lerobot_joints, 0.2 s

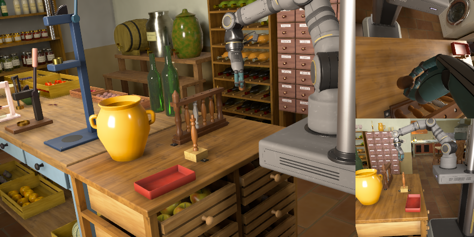R joints 49 38 49 84 -18 80 -128, 475 -110 186, 25 -31 -92, -57 72 -40, 13, tips 12 26 104, 19 58 106, 3 47 105. Torso joints 557. Base. Camera -444 978 506, 73 -62 -30, -66 -74 -10
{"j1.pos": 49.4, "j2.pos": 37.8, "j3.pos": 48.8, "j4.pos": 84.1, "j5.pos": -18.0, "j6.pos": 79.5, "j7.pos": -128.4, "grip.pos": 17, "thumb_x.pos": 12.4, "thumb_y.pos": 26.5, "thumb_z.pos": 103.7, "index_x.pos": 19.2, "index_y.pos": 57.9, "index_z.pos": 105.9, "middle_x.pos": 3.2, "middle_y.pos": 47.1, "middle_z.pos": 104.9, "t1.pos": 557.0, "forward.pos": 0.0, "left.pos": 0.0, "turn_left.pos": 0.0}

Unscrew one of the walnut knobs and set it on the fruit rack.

{"j1.pos": 52.6, "j2.pos": 36.3, "j3.pos": 45.6, "j4.pos": 95.1, "j5.pos": -14.5, "j6.pos": 67.0, "j7.pos": -116.9, "grip.pos": 1, "thumb_x.pos": 15.1, "thumb_y.pos": 44.7, "thumb_z.pos": 96.9, "index_x.pos": 17.1, "index_y.pos": 40.8, "index_z.pos": 99.9, "middle_x.pos": 3.4, "middle_y.pos": 45.1, "middle_z.pos": 104.2, "t1.pos": 557.0, "forward.pos": 0.1, "left.pos": 0.2, "turn_left.pos": 0.0}
